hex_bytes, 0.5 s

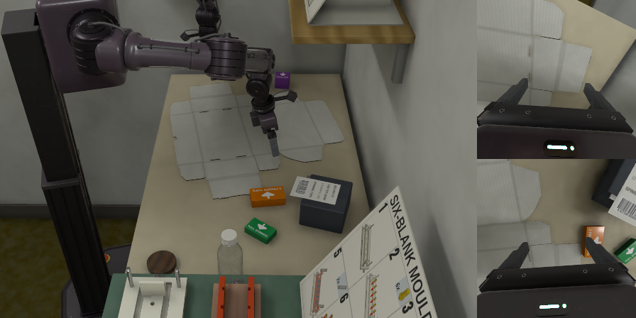R 82 1040 1348, 18 98 0, 17 -4 -98, 110. L -122 1042 1791, 0 100 0, -24 0 97, 110. Base. Camera 1174, -1 64 77, 100 2 0

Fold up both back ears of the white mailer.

7977E4A1B80080080000080B800A29800800800000800800800
